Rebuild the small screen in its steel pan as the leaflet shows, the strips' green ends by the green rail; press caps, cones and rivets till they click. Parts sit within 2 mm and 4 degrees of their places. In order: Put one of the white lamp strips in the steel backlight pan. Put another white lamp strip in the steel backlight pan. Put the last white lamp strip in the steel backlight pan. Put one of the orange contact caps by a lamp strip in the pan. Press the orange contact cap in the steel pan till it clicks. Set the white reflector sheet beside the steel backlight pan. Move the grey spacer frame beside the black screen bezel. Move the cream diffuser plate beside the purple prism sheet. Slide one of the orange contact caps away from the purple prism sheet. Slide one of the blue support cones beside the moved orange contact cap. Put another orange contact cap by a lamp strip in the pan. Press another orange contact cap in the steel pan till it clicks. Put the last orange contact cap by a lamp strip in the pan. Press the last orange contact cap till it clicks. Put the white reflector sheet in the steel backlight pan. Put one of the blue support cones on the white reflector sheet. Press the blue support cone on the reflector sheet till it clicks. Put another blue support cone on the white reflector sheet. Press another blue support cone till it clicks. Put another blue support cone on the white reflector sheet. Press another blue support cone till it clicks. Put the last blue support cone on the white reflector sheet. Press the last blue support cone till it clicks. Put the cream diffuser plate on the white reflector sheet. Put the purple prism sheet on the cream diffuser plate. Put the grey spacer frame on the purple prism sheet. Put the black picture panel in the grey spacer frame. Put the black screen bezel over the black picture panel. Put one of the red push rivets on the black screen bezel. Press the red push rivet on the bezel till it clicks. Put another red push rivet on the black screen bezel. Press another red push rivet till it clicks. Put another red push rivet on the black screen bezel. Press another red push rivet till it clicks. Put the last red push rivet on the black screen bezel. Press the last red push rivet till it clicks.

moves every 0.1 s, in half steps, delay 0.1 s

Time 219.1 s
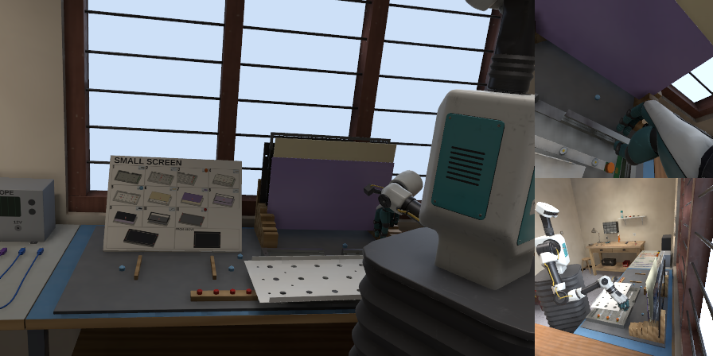C515 R604631595500600500496500600016t515532624i524562626m507563625r490541567l478539559e647604505

hold
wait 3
B498502503
B492510513
R499496496 B484520526
B477529539
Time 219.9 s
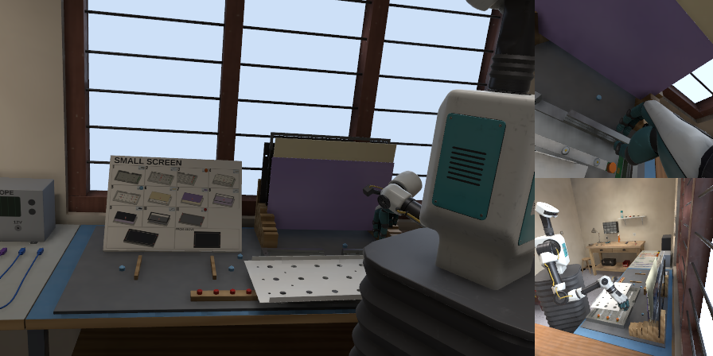C515 R602632594500600500495500600016t515532624i524562626m507563625r490541567l478539559e646604504

B471535548
B468538552
B468538552
B472533546
B476528539
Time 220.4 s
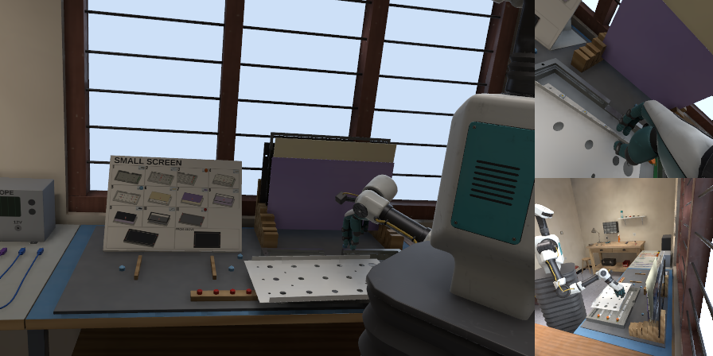C515 R576631571500600500480500598016t515532624i524562626m507563625r490541567l478539559e632604488

B484519527
B493509513
hold
hold
hold
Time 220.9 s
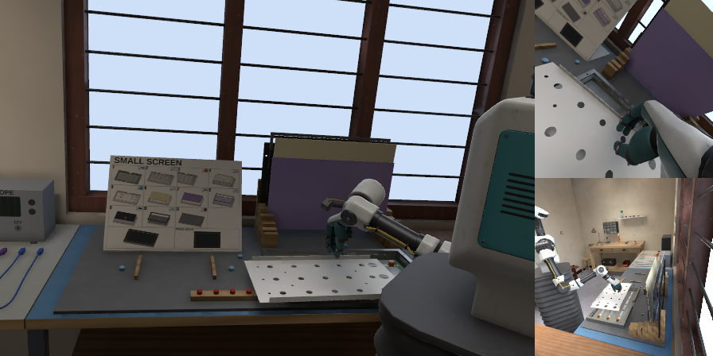C515 R561631555500600501470500595016t515532624i524562626m507563625r490541567l478539559e626604480

hold
hold
hold
hold
hold
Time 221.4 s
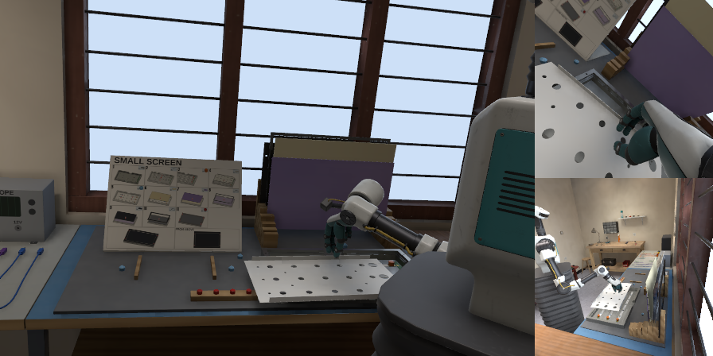C515 R561631556500600500470500595016t515532624i524562626m507563625r490541567l478539559e626604480

R484504515500502500500
R468510532500506500500
R450516550500510500500
R444518557500512500500
R452516549500510500500
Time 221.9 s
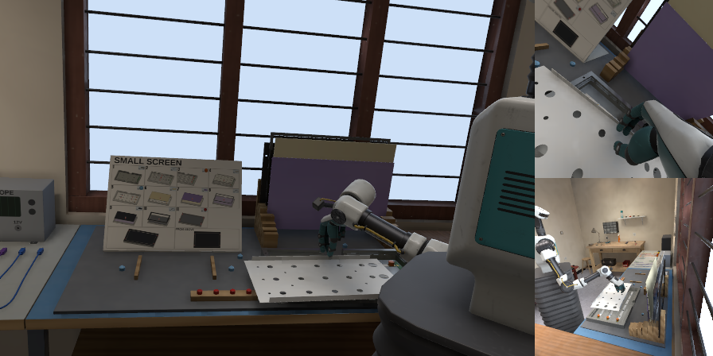C515 R556634562500600500474500596016t515532624i524562626m507563625r490541567l478539559e617603482

R466510535
R482504516502504500500
hold
hold
hold
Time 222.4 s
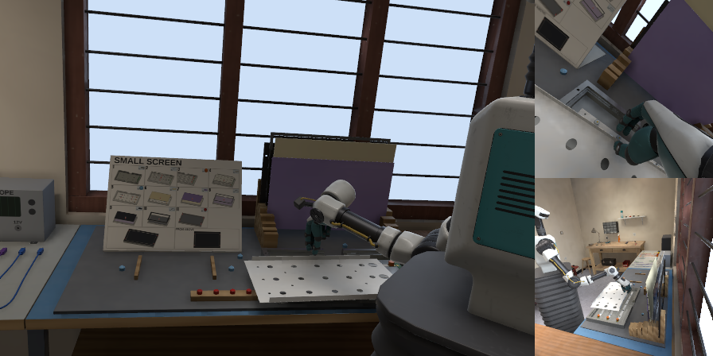C515 R548637570500600500479500598016t515532624i524562626m507563625r490541567l478539559e605600485

hold
R502508498
R504520501502500500500
R502526500
R500524498
